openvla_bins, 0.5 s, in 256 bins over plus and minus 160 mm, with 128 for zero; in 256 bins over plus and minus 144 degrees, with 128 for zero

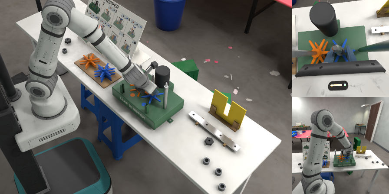R 33 -33 1537, 39 28 88, 68 55 -47, 35. Base. Camera 1252, 1 -66 -75

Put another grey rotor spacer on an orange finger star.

116 135 100 128 130 130 82 128 128 128
